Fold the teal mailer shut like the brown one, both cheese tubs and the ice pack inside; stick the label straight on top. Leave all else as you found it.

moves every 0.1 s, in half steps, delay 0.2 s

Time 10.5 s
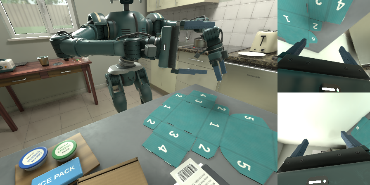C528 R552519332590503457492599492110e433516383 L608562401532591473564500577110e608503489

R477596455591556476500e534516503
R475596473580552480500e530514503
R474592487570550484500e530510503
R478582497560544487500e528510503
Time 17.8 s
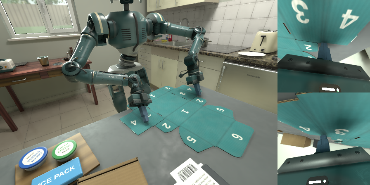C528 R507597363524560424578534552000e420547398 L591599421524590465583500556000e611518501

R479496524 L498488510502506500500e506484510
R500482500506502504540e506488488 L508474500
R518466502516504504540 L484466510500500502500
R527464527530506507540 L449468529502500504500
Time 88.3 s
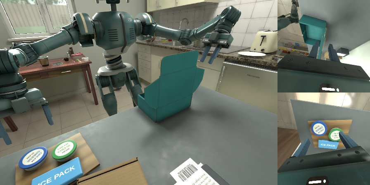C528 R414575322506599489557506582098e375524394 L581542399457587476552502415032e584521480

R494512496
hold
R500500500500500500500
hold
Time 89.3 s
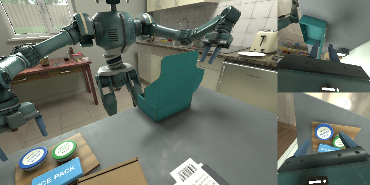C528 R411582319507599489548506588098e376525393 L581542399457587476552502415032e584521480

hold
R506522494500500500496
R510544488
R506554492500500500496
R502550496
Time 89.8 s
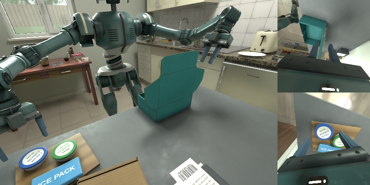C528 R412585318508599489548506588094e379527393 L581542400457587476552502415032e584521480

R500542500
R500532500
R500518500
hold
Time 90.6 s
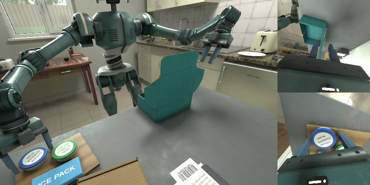C528 R413596317508599489548506588090e381531393 L581542399457587476552502415032e584521480

hold
R500500500500500500496
hold
R500500500500500500496
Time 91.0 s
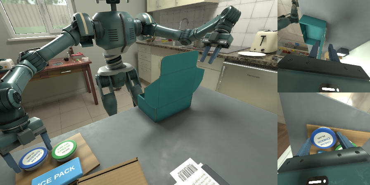C528 R413596317508599489548506588080e381531393 L581542399457587476552502415032e584521480

hold
R500500500500500500496
hold
R500500500500500500496
hold
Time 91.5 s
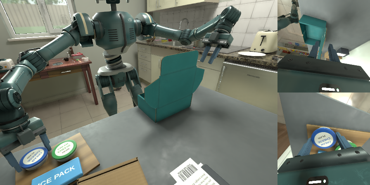C528 R413596317508599489548506588075e381531393 L581542399457587476552502415032e584521480

R500500500500500500506
R500492500
R500454500
R500412500e482462494
R502392502500500500506
R510398506
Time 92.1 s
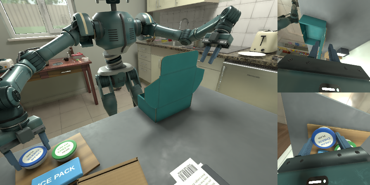C528 R413590317508599489548506588075e379527392 L581542399457587476552502415032e584521480

R538424521502504500500
R565450540502510498500
R583476550500512498500
R589492554500514498500
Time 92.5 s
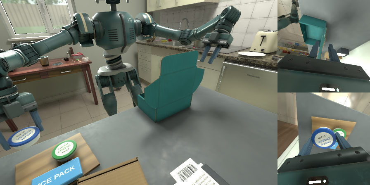C528 R418570320507599489550506586074e377523392 L581542399457587476552502415032e584521480

R591502556502514498500
R591502556502514498500
R591500556502514498500
R593500556502512498500
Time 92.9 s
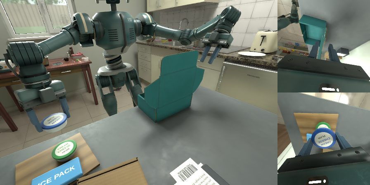C528 R437568332507599489559505581074e381526390 L581542399457587476552502415032e584521480

R591500556502512498500e546518483
R591500554502514498500e550516483
R591498554502514498500
R591500556502514498500
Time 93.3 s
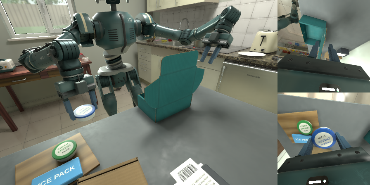C528 R457568344507599489567504574074e392531387 L581542399457587476552502415032e584521480

R591500556500514498500
R591500556500514498500
R591498554502514498500
R593498554502514498500e576496490
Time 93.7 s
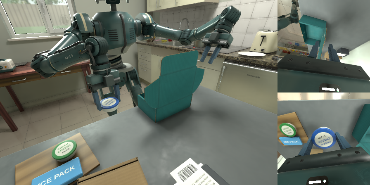C528 R477568357507599489574503567074e407535385 L581542399457587476552502415032e584521480

R593500552500512498500e576488492
R593500550500512496500e578488498
R593500552502514496500e582486502
R593498552502514498500e586490508
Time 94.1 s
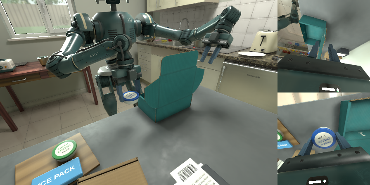C528 R498568368507599489581501559074e424534383 L581542399457587476552502415032e584521480

R593500552500510498500e590494516
R593500550
R593498550
R593500550500500500500
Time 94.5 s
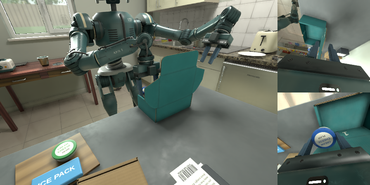C528 R518568380507599489586500552074e444532387 L581542399457587476552502415032e584521480

R593502552
R589510550
R567540538
R543574523500500498500
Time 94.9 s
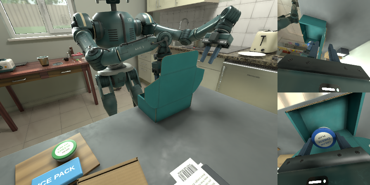C528 R539569391506599489586501552074e464529396 L581542399457587476552502415032e584521480

R520598510
R506602502
R500588498e496528514
R498566500
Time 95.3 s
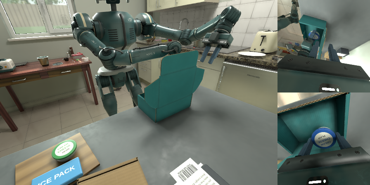C528 R547585396506599489586500551074e468536403 L581542399457587476552502415032e584521480

R498534500
hold
hold
hold
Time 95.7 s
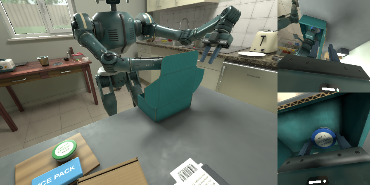C528 R547597396507599489586500552074e468538405 L581542399457587476552502415032e584521480

hold
R498502498
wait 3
R498504500500500500511
hold
hold
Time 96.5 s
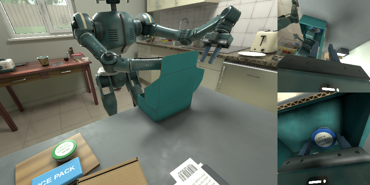C528 R547597396507599489586500552076e467538405 L581542399457587476552502415032e584521480

hold
R502474500
R502432500
R500402500
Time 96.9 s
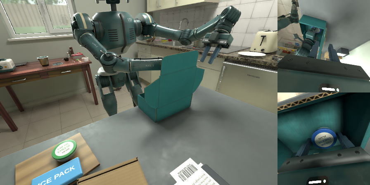C528 R546595396507599489586500552085e467538404 L581542399457587476552502415032e584521480

R496394498
R478408487500500502512
R451434473
R427462458e435496450
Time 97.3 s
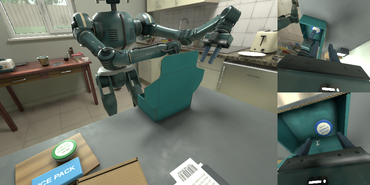C528 R545574395507599489586500552088e466531399 L581542400457587476552502415032e584521480

R413484452e417506450
R409498450e411512458
R407502448
R407502448
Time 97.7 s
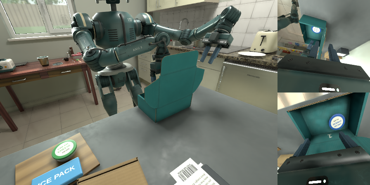C528 R527569385507599489586500552097e450532389 L581542399457587476552502415032e584521480

R407502450
R407502450500500500500
R409500448
R409500448
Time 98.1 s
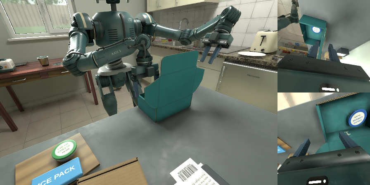C528 R506569373507599489586500552097e430534384 L581542399457587476552502415032e584521480

R407500448
R409502448
R409500446e418482502
R411500444
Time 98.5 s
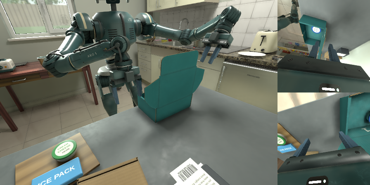C528 R486569361507599489586500552097e411533383 L581542399457587476552502415032e584521480

R413500440500498500500
R413500438
R413500438
R413500438
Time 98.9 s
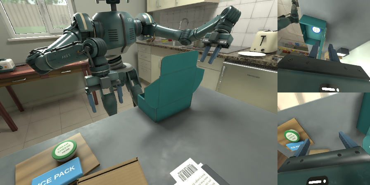C528 R467569349508599489585499552097e395529385 L581542399457587476552502415032e584521480

R415500438
R417506438
R417518442
R423540448
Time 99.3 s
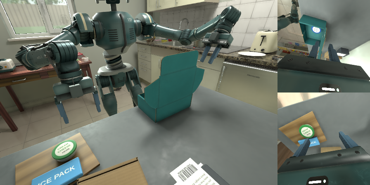C528 R448570335508599489585499553097e386525388 L581542399457587476552502415032e584521480

R437564459
R457562473
R480530488
hold
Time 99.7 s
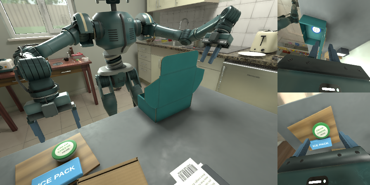C528 R434581326508599489585499553097e382527390 L581542399457587476552502415032e584521480

hold
hold
hold
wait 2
R502498500
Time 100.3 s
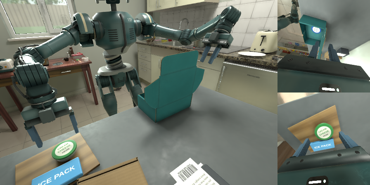C528 R434582326507599489585500552097e382527390 L581542399457587476552502415032e584521480

hold
R502500500
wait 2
R504524496500500500496
R508546492e514510496
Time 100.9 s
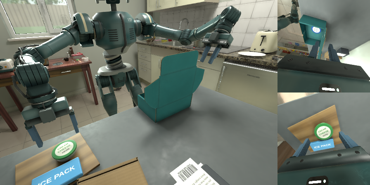C528 R434581326507599489585500552097e382527390 L581542399457587476552502415032e584521480

R506556492500500500497 L500500500
R502552496500500500500
R500546500
R500534500
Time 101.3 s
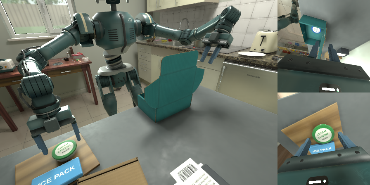C528 R435592324507599489585500552090e385530390 L581542399457587476552502415032e584521480

R500518500
hold
hold
R500498500500500500496
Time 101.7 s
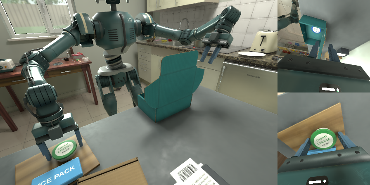C528 R435597324507599489585500552090e386532390 L581542400457587476552502415032e584521480

hold
R500500500500500500496
hold
R500500500500500500496
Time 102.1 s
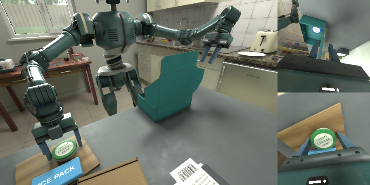C528 R435597324507599489585500552083e386532390 L581542400457587476552502415032e584521480

hold
R502500500500500500496
hold
R500500500500500500496
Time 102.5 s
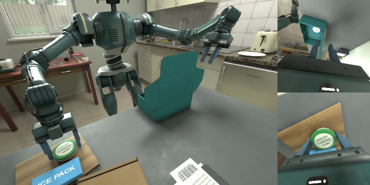C528 R435597324507599489585500552077e386532390 L581542400457587476552502415032e584521480

hold
R500500500500500500496
hold
R500500500500500500506
R500492500
R500456500
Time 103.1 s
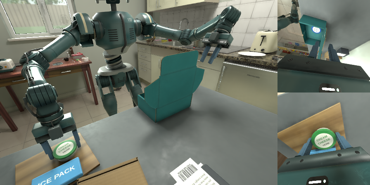C528 R435597324507599489585500552075e386532390 L581542400457587476552502415032e584521480

R500416500500500500506
R500396500
R504400506
R523418525
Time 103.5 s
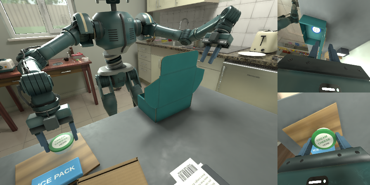C528 R435582324507599489585500552075e384527389 L581542400457587476552502415032e584521480

R547440543
R563468559
R570492568e510504496
R574502572
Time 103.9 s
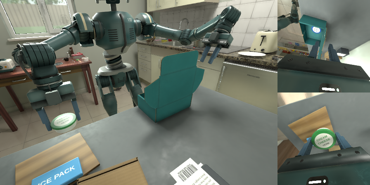C528 R444568333507599489585500552075e384524388 L581542400457587476552502415032e584521480

R574500572
R574500572
R574500570500502500500
R574500568
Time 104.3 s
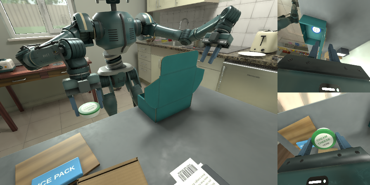C528 R460568348507599489585500552075e389527386 L581542400457587476552502415032e584521480

R576500566
R581498562
R585498558
R587500554e578510490
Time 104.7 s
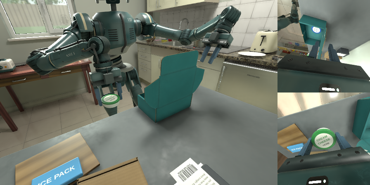C528 R477568363507599489586500551075e402532384 L581542400457587476552502415032e584521480

R587500552
R589498552e582498496
R589500552e582486496
R587500552e586490504
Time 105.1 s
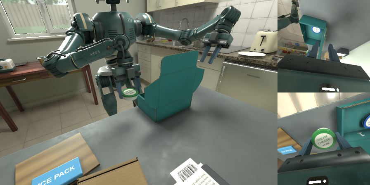C528 R497568375506599489586500552075e420533382 L581542399457587476552502415032e584521480

R587500552e586496512
R587506552
R581520548
R557550533
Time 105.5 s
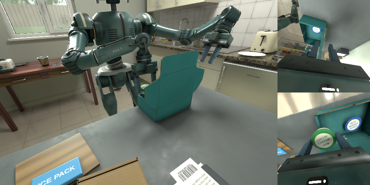C528 R516569386506599489586501552075e439532385 L581542400457587476552502415032e584521480

R530580517
R510598506
R502598500
R498582500
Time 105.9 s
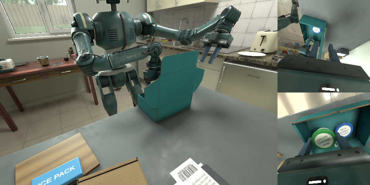C528 R524584391506599489586501552075e446538390 L581542399457587476552502415032e584521480

R498560500
R500530500
hold
hold
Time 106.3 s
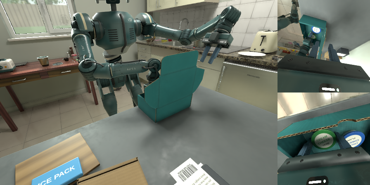C528 R524598391506599489586500552075e445544393 L581542399457587476552502415032e584521480

hold
R500500500500502500511
hold
R500500500500500500500
hold
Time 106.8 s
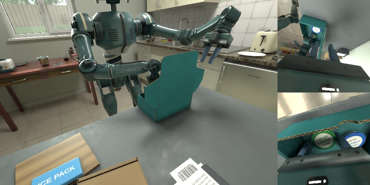C528 R524598391507599489586500551083e445544393 L581542400457587476552502415032e584521480

R500476500e500484490
R500432500
R498402500
R498396498
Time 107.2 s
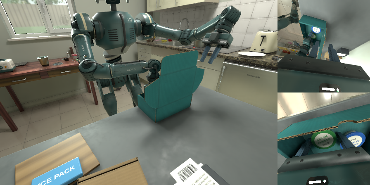C528 R524594391507599488586500551086e445540391 L581542399457587476552502415032e584521480

R484408490500498502512
R461428477500492502500
R439456463502484504500
R427482456502474508500
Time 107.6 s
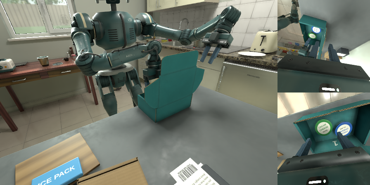C528 R522573390506599488585501553094e443533387 L581542400457587476552502415032e584521480

R423496454502466512500
R425500456500464512500e432480480
R425500454500466510500
R423500454502466510500
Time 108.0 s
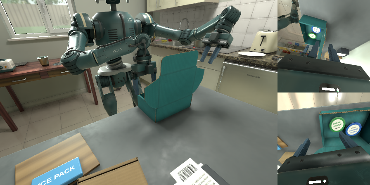C528 R506569380503599490572505569098e429529382 L581542400457587476552502415032e584521480

R423502454502466510500
R423502454500466512500
R425500452502464512500
R429500448502464510500
